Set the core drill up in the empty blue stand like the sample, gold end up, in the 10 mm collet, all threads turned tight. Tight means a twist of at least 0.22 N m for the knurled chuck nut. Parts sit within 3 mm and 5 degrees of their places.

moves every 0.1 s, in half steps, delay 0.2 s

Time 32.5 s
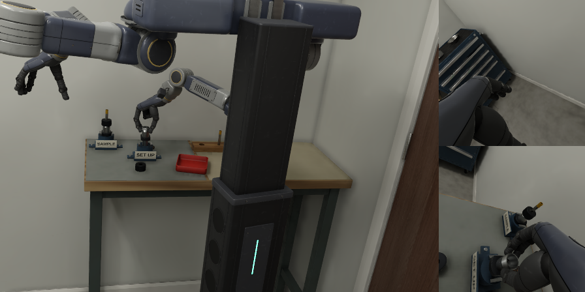C521 R452647650500600500405500530019t515530624i524564625m506564625r490542556l478542551e542614606 L392597566503599514597500475096t515512623i521394624m504394625r487393622l472396602e412539473

R502506499
R502506499
R503506498
R504508500
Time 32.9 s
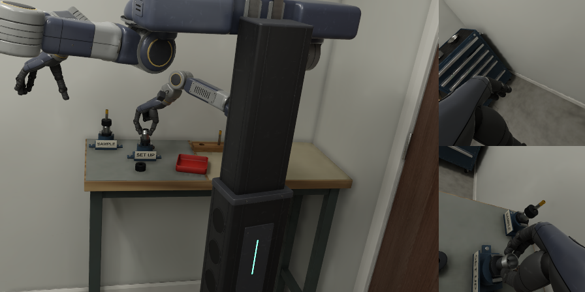C521 R452649650500600500405500530019t515530624i524564625m506564625r490542556l478542551e542614606 L392597566503599514597500475096t515512623i521394624m504394625r487393622l472396602e411539473

R503508501
R502508499
R503506498
R503506498
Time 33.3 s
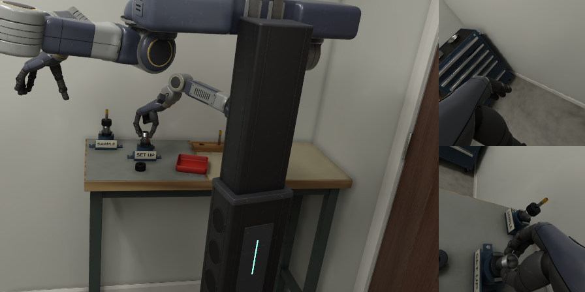C521 R452652650500600500405500530019t515530624i524564625m506564625r490542556l478542551e543614605 L392597566503599514597500475096t515512623i521394624m504394625r487393622l472396602e411539473

hold
hold
R502500499t501514496i499494498m500492497r500501500
Rt500505499i500498500m500497499r500501500
Rt500499500i500501500m500501500r500499500
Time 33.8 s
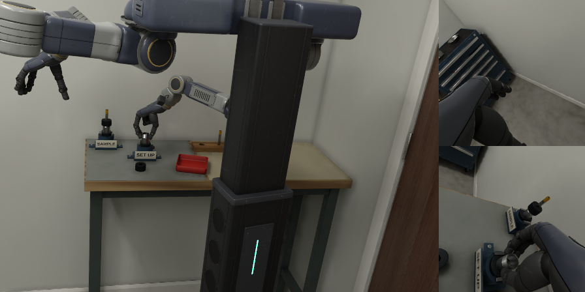C521 R452653650500600500405500530019t515530624i524564625m506564625r490542556l478542551e543615605 L392596566503599514597500475096t515512623i521394624m504394625r487393622l472396602e411539473

Rt500498500i500502500m500502500r500499500
Rt500497500i500504500m500504500
Rt500497500i500504500m500504500
R503498498t500493500i500507500m500508500r500500503l501498502
Rt500493500r500499504l500499503
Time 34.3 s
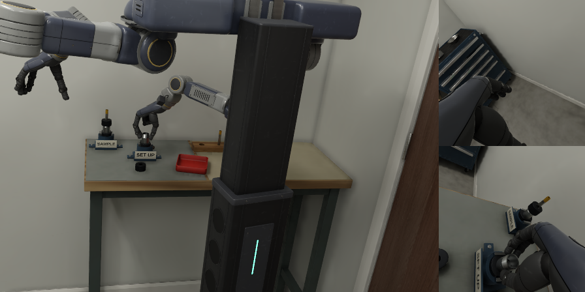C521 R452653650500600500405500530024t515527624i524567625m506566625r490542556l478542551e543615605 L392597566503599514597500475096t515512623i521394624m504394625r487393622l472396602e411539473

Rr500499507l500498506
hold
R502480499i500501500r500499504l500500503
R504456500501502502500r500500502l501500502
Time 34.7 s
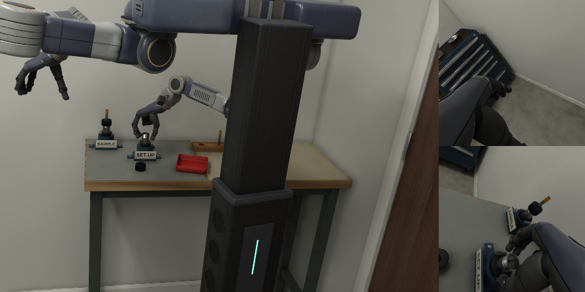C521 R452653650500600500405500530038t515520624i524573625m506574625r490541561l478540555e543615605 L392597566503599514597500475096t515512623i521394624m504394625r487393622l472396602e411539473

R532456511507504508500r500500502
R572474527514508515500
R596490536517512520500l500500501
R601494540520516521500t500501500i500499500m500499500
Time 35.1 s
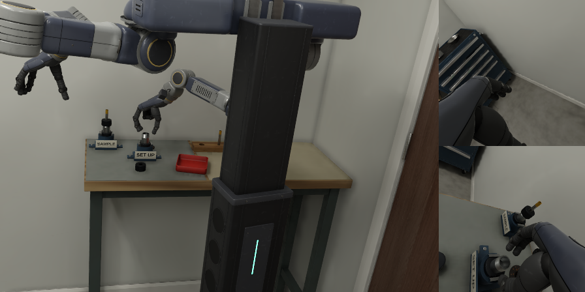C521 R454646651498600502405497531040t515519624i524574625m506574625r490540565l479539558e545615604 L392597566504599514597500475096t515512623i521394624m504394625r487393622l472396602e411539473

R600498538521518520500t500505500i500496500m500496500
R597500538521518520500
R596502536522518517500t501500500i500501500m500501500
R597502538523520514500t501505499i499498500m500498500r500500499l500500499
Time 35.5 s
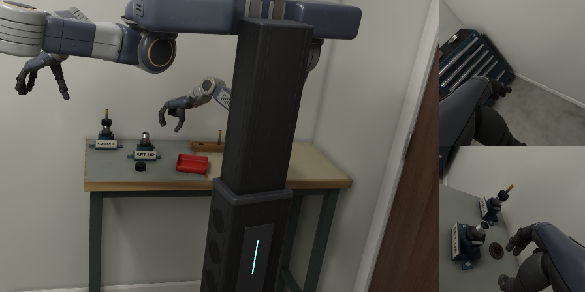C521 R475645660483597518411477540037t515521624i524573625m506573625r490540566l479539559e558623588 L392596566503599514597500475096t515512623i521394624m504394625r487393622l472396602e411539473

R595502539521520511500t500499500i500501500m500501500r500500501l500499500
R595502539519518508500t500507499i500496500m500496499r500500499l500500499
R596500540514518503500t501514497i499493499m500493498r500500497l501500497
R595500541506520499500t502519495i499490498m500490497
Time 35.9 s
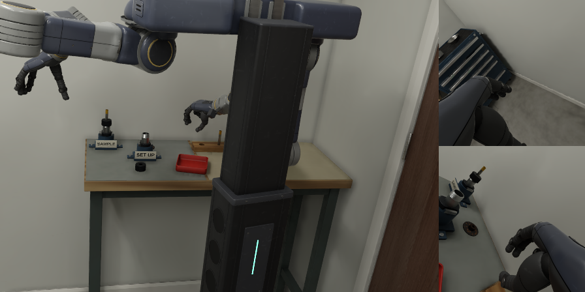C521 R496645669476590537422460547031t515525624i523571625m506571625r490540566l478539559e561625572 L392597566504599514597500475096t515512623i521394624m504394625r487393622l472396602e411539473

R593500542497520495500t499495501i500501500m500501501r500500502l500500502
R593500542489520493500i501505501r500500502l500500502
R593500542482520490500r500500502
R594500544478518490500m500502501l500500501
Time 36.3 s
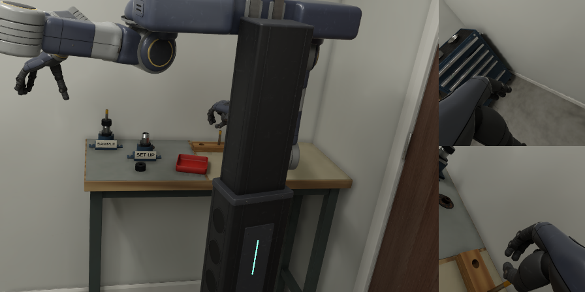C521 R517645679482588544429457556011t516538621i523564624m506564623r490540564l479539557e561625570 L392596566503599514597500475096t515512623i521394624m504394625r487393622l472396602e411539473

R594502544474518492500
R592504545471520494500
R592506545471518494500
R592508545471516494500e529474580
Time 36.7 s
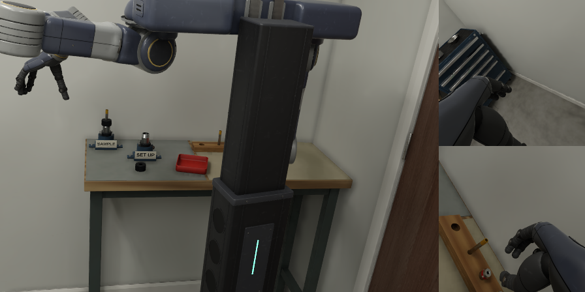C521 R538645688494595531436472572029t514525624i524569625m506569625r490540566l479539559e562625582 L392596566503599514597500475096t515512623i521394624m504394625r487393622l472396602e411539473

R579514539472512496500
R560518530471506499500
R534514514481502500500
R514504503493500500500
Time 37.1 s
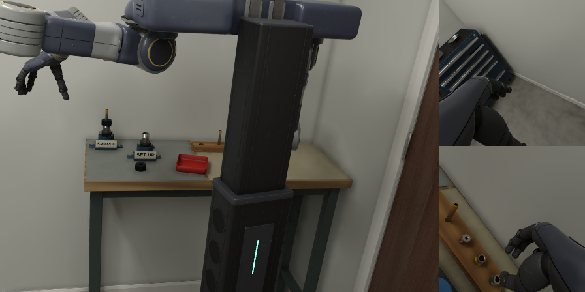C521 R558648697500600509445493583029t514525624i524569625m506569625r490540566l478539560e568619599 L392596566503599514597500475096t515512623i521394624m504394625r487393622l472396602e411539473

hold
hold
hold
hold
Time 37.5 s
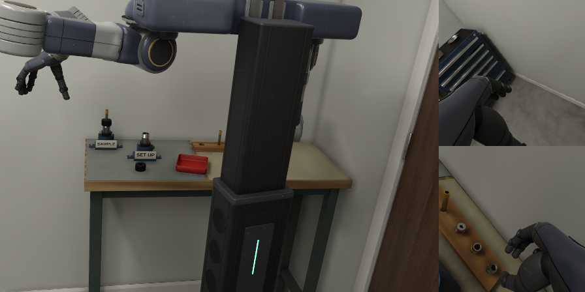C521 R562650699500600499446500584029t514525624i524569625m506569625r490540566l478539560e570616605 L392596566503599514597500475096t515512623i521394624m504394625r487393622l472396602e411539473

R500500500
R498500501
R497500499
hold
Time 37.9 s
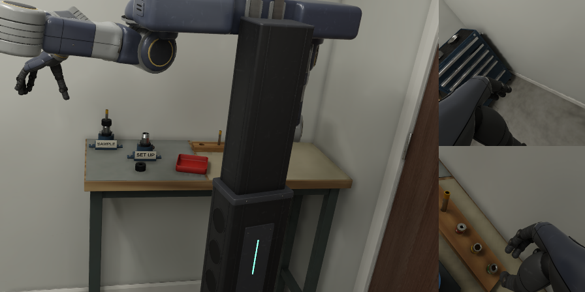C521 R562650699500600500445500584029t514525624i524569625m506569625r490540566l478539560e570616605 L392596566503599514597500475096t515512623i521394624m504394625r487393622l472396602e411539473

hold
R501518497
R502538496
R502552496
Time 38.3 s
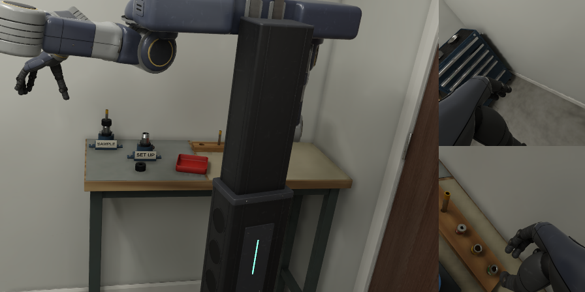C521 R562651699500600500445500584029t514525624i524569625m506569625r490540566l478539560e570616605 L392596566503599514597500475096t515512623i521394624m504394625r487393622l472396602e411539473

R501556497t501503500i500497500m500496500
R501546497t501511500i500489500m500489500
R501532497
R501516497t500503500i500499500m500498499
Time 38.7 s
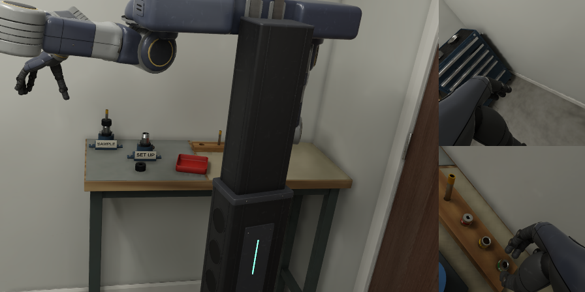C521 R562662699500600499445500584026t515526624i524568625m506567625r490540566l478539560e569617603 L392596566503599514597500475096t515512623i521394624m504394625r487393622l472396602e411539473

R501506497t500507498i499500499m500498498r500500498l501500498
Rt501512496i499497498m500496497r500500497
Rt501510497i499497499l501500497
R500500500t501508498i500497499m500496499r500500497
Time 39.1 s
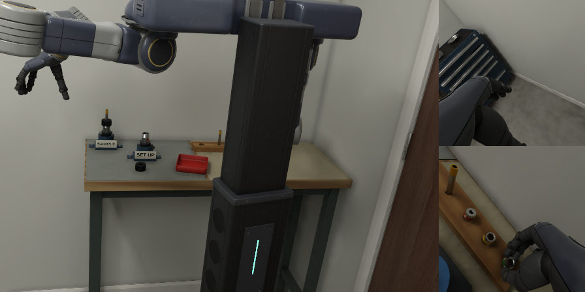C521 R562666699500600500446500584015t515532624i523562625m506562625r490540565l479539559e569617603 L392596566503599514597500475096t515512623i521394624m504394625r487393622l472396602e411539473

Rr500500497l501500497
R500496500t501509497i500496499m499495499
R500482500t501511496i499496499r500500497l500500498
R499464498m500494498l500500498
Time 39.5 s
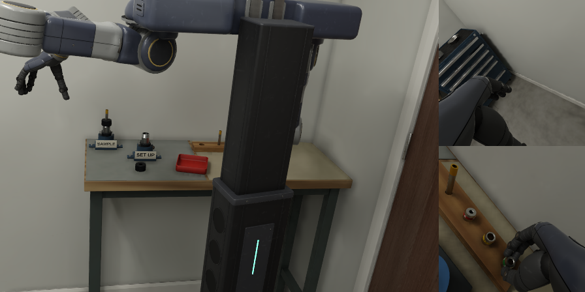C521 R562666699500600500446500584014t515533624i524561624m507561625r491540561l480539555e569617603 L392596566503599514597500475096t515512623i521394624m504394625r487393622l472396602e411539473

R489440493t501511497i499494499r499501497l500500498
R475424485t500511497m500493497l500501498
R452428475i499494498
R432440468r500501499l500501499
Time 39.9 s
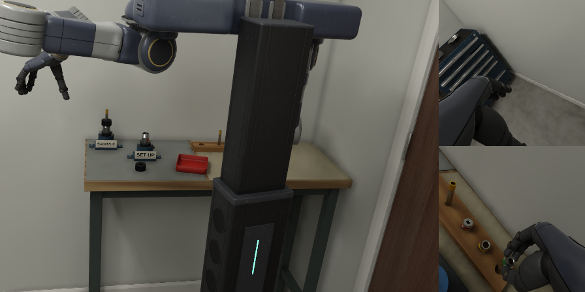C521 R560656698500600500446500584013t516533623i524562625m507561625r490540558l479539553e568617603 L392596566503599514597500475096t515512623i521394624m504394625r487393622l472396602e411539473

R420456464l500501499
R414468461
R412478457r500501499l500501499
R412484457
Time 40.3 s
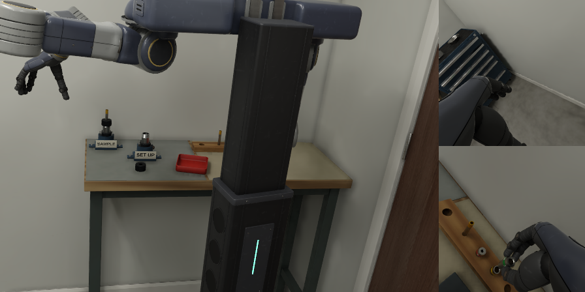C521 R544644691500600500446500584013t515533624i524561625m506561625r490541557l478541551e565619599 L392596566503599514597500475096t515512623i521394624m504394625r487393622l472396602e411539473

R410490458500500500500
R410492458
R410496458
R410498458
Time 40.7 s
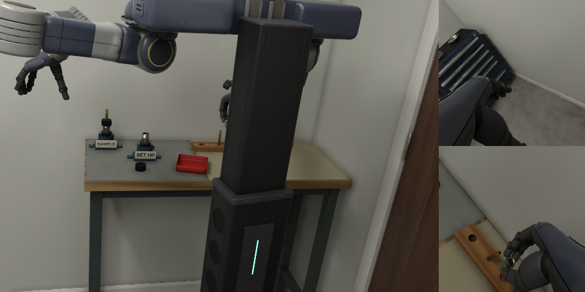C521 R523641682500600500446500584013t515533624i524561625m506561625r490542556l478542551e561621595 L392596566503599514597500475096t515512623i521394624m504394625r487393622l472396602e411539473

R410500458
R410500458
R412500457
R412502457
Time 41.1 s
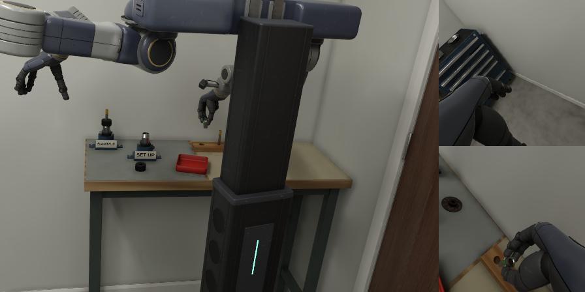C521 R502641673500600500446500584013t515533624i524561625m506561625r490542556l478542551e557622593 L392596566503599514597500475096t515512623i521394624m504394625r487393622l472396602e411539473

R410502458
R410500458
R412502457
R410502458
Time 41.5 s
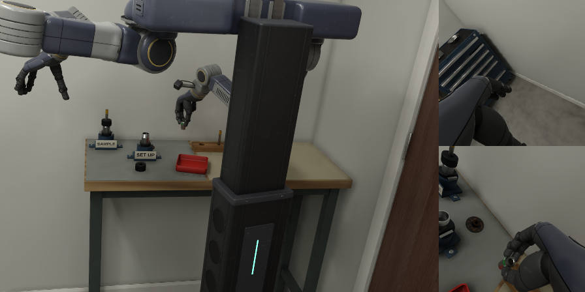C521 R482641663500600500446500584013t515533624i524561625m506561625r490542556l478542551e552621595 L392596566503599514597500475096t515512623i521394624m504394625r487393622l472396602e411539473

R410500458e460482526
R415500460
R434500467
R452498475
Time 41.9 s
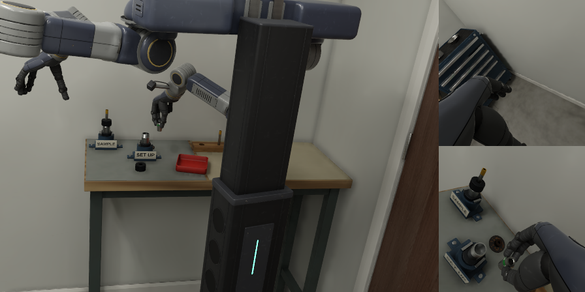C521 R461642654501600500446500584013t515533624i524561625m506561625r490542556l478542551e543618599 L392597566503599514597500475096t515512623i521394624m504394625r487393622l472396602e411539473

R476498487
hold
hold
hold
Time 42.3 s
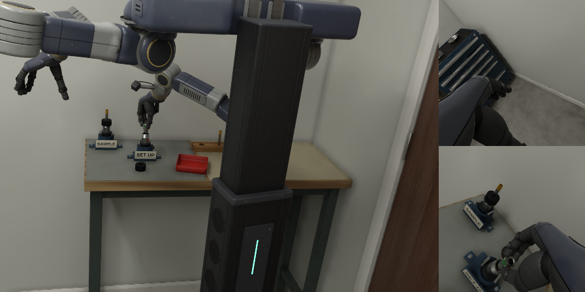C521 R452642650501600500446500584013t515533624i524561625m506561625r490542556l478542551e537615602 L392597566503599514597500475096t515512623i521394624m504394625r487393622l472396602e411539473

hold
hold
R504498500
hold
hold
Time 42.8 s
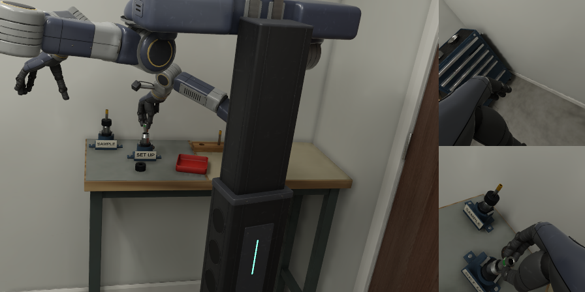C521 R452642650500600500446500584013t515533624i524561625m506561625r490542556l478542551e537615602 L392597566503599514597500475096t515512623i521394624m504394625r487393622l472396602e411539473

hold
R503500498504500502500
R502502496509500504500
R503504493508500502500
R502504496505500501500
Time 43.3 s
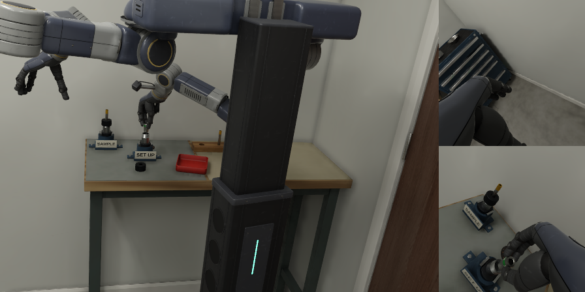C521 R452642650500600501446499584013t515533624i524561625m506561625r490542556l478542551e537615601 L392597566503599514597500475096t515512623i521394624m504394625r487393622l472396602e411539473

R502506499
R503510501
R504510500
R503508498
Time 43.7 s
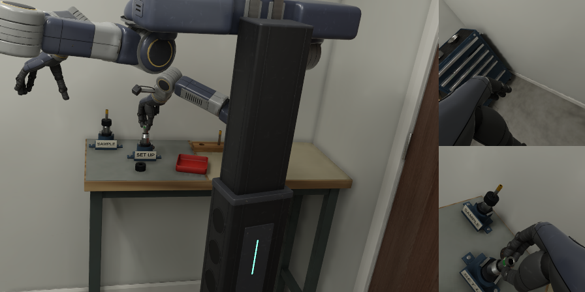C521 R452643650498600506446494584013t515533624i524561625m506561625r490542556l478542551e539616599 L392596566503599514597500475096t515512623i521394624m504394625r487393622l472396602e411539473

R502508499
R502508499
R503508498t502512496m500494498r499501500
R503508498
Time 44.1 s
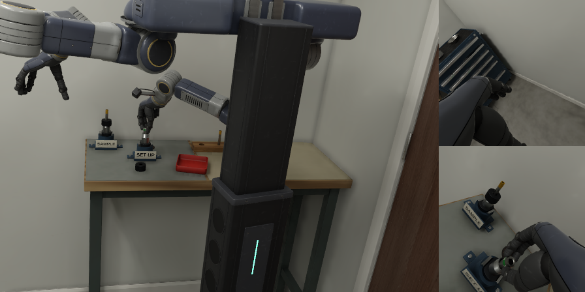C521 R452646650498600505446495584013t515533624i524561625m506561625r490542556l478542551e539617599 L392597566503599514597500475096t515512623i521394624m504394625r487393622l472396602e411539473

R503506501
hold
hold
Rt500509498i499496499m500496499
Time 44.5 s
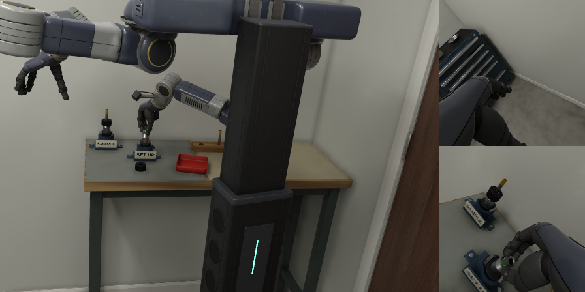C521 R452648650498600505446495584013t516533624i524561625m506561625r490543556l478542551e540617598 L392596566503599514597500475096t515512623i521394624m504394625r487393622l472396602e411539473

R502502499t500503499i500499499m500499499
Rt500499500i500501500m500501500
Rt500498500i500502500m500503500
Rt500498500i500504501m500504501
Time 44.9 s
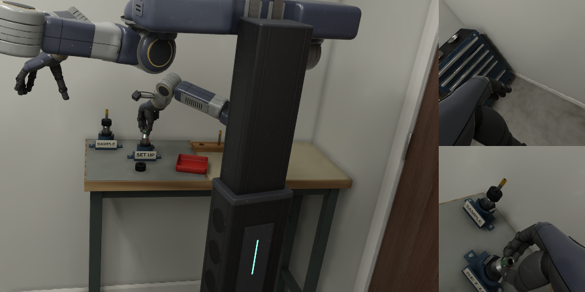C521 R452648650498600506446494584014t516532624i524561624m507561625r489543556l478542551e540617598 L392596566503599514597500475096t515512623i521394624m504394625r487393622l472396602e411539473

Rt500497500i500505501m500505501
Rt500495500m500509501r500498504l500499504
Ri500503500m500509501r500499504l500499503
Ri500502500m500504500r500498507l501498505
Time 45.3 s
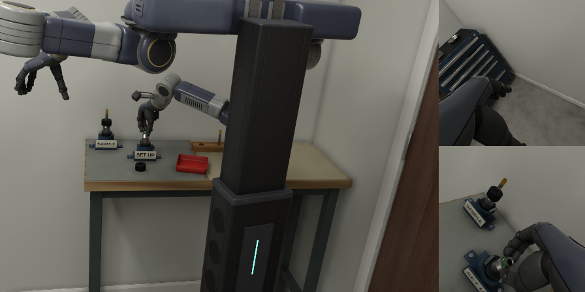C521 R452648650498600505446495584022t516529624i524566625m506565625r490543556l478542551e540617598 L392597566503599514597500475096t515512623i521394624m504394625r487393622l472396602e411539473

R508490502t500498500m500499500l500500503
R517472506i500501500m500499500r500500503l500501503
R538466517503500505500m500499500r500500502l500500502
R569476533511500514500r500500502
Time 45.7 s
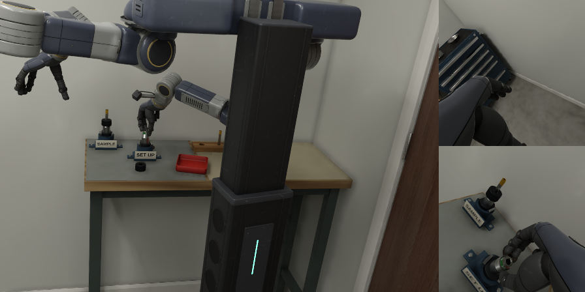C521 R453647650498600505446495584029t515525624i524568625m506570625r490540563l478540556e540617598 L392597566503599514597500475096t515512623i521394624m504394625r487393622l472396602e411539473

R592488545520500521500
R600494547523500523500r500500501l501500501
R599496548526502520500t500501500i500499500m500499500l501499502
R596498547524502513500t500505499i500497499m500497499l501499501
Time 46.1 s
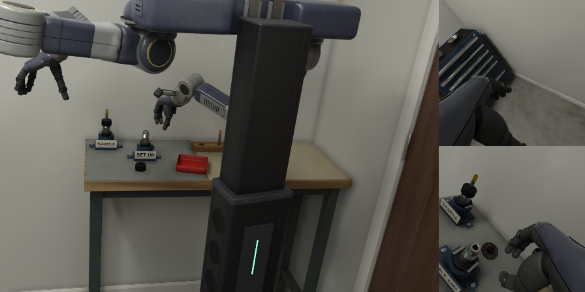C521 R468642659487598516447480582030t515524624i524569625m506569625r490540565l478540558e550622591 L392597566504599514597500475096t515512623i521394624m504394625r487393622l472396602e411539473

R593500547519502508500t500501500i500499500m500499500
R593502550512502500500t500505499i500497499m500497499r500500499
R594502551499502491500t500499500i500501500m500500501r500500501
R592502552488502484500t500504500i500498500m500498500r500500499
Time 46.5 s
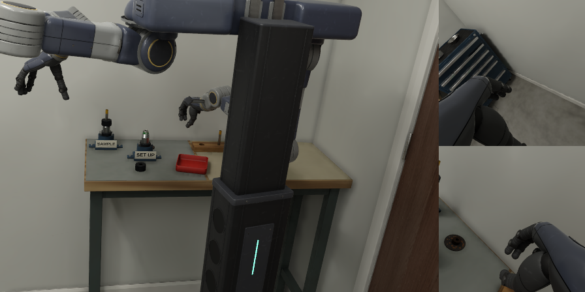C521 R489642670479593531451462578025t516527624i524567625m506568625r490540566l479539559e560625576 L392596566503599514597500475096t515512623i521394624m504394625r487393622l472396602e411539473

R591506555479500480500t500499501i500501501m500500501r500500501
R589512556473500481500t500505499i500498500m500497499r500500499l500500499
R580516548469500483500t499498500i500501500m500501500r500500501l500500501
R559524537467500485500
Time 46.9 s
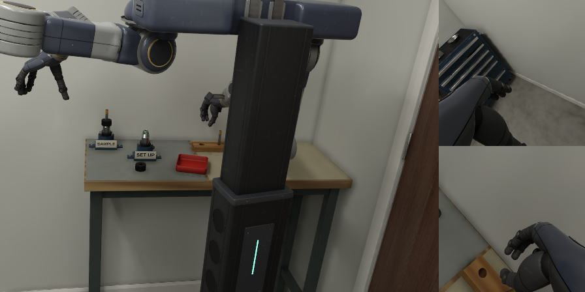C521 R509643682490597521448477582023t516529624i524567625m506566625r490540566l479539559e560625582 L392596566503599514597500475096t515512623i521394624m504394625r487393622l472396602e411539473

R537524522475500489500t500496501
R517512509488502496500t500498501
hold
hold
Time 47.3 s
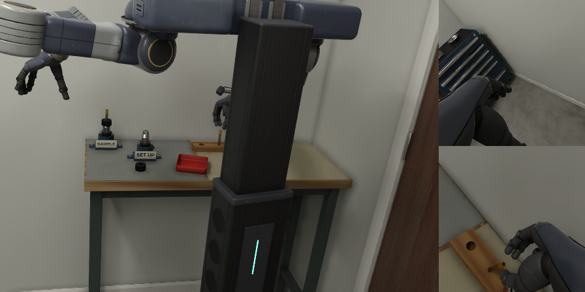C521 R521648688499600500446500584025t515527624i524567625m506567625r490540566l478539560e560621597 L392596566503599514597500475096t515512623i521394624m504394625r487393622l472396602e411539473

hold
hold
hold
R500502500
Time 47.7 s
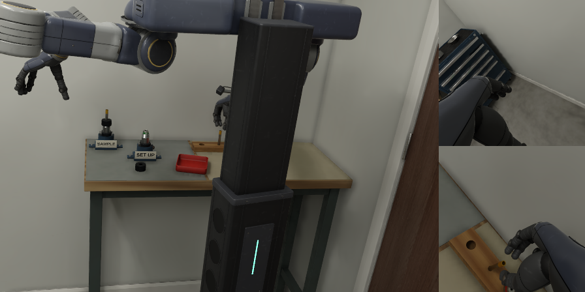C521 R521648688500600500447500585026t515527625i524567625m506567625r490540566l478539560e560620597 L392596566503599514597500475096t515512623i521394624m504394625r487393622l472396602e412539473

hold
hold
hold
R502524499t500505500i500496500m500495500
R503550501t500506500
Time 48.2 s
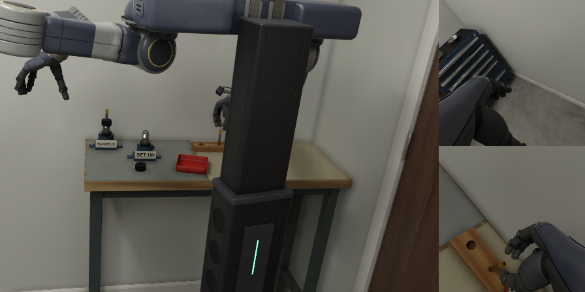C521 R521649688500600500447500585025t515527625i524567625m506567625r490540566l478539560e560620597 L392596566503599514597500475096t515512623i521394624m504394625r487393622l472396602e411539473

R503554501i500496500m500495500
R503542501t500505500i500496500m500495500
R502524499t500505500i500496500m500495500
R501508497t500505500i500496500m500495500
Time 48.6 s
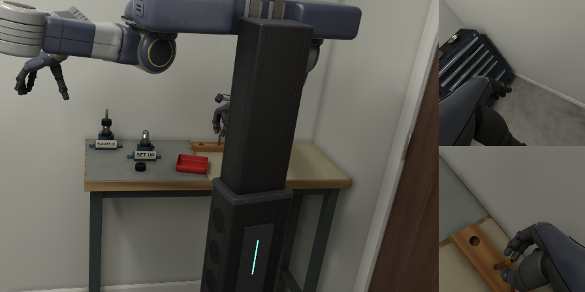C521 R521657689500600500447500585016t515532625i524563625m506562625r490540566l478539560e560621596 L392596566503599514597500475096t515512623i521394624m504394625r487393622l472396602e411539473

Rt500505500i500495500m500495500
R502500499t500505500i500495500m500495500
Rt500505500i500495500m500495500
Rt500503498i500499499m500499499
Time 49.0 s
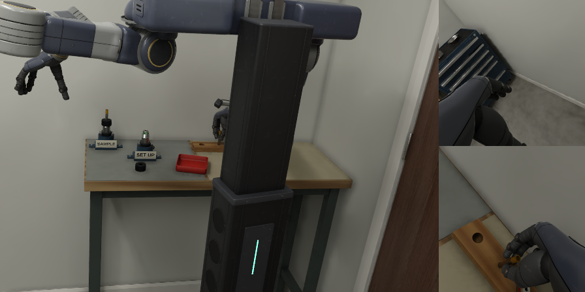C521 R521661688500600500447500585005t515537625i524558625m506556625r490540566l478539560e560621595 L392596566503599514597500475096t515512623i521394624m504394625r487393622l472396602e411539473

Rt501508497i499498499m500498498r500500498l501500498
Rt501512495i498496498m499496497r500500497l501500497
R503498498i498495498
Ri499493498r500500497l501500497
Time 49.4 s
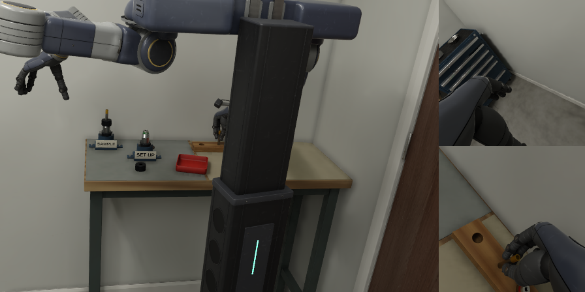C521 R521661689500600500447500585002t515539624i524557625m507554625r490540566l479539560e560621595 L392596566503599514597500475096t515512623i521394624m504394625r487393622l472396602e411539473

Rt501509497i499492497r500500497
Rt501509497i499494498l501500498
Rt501505499i499496499m500499500r500500497l500500498
Rl500500498
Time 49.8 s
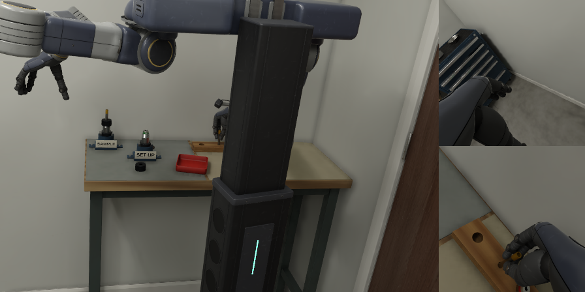C521 R521661688500600500447500585000t515542623i524557625m506552624r490540562l479539556e560621595 L392596566503599514597500475096t515512623i521394624m504394625r487393622l472396602e411539473

R502490499r500501497l500501498
R502474499t501506498i499495498m500498499l500501498
R499452498e505494513
R494430494
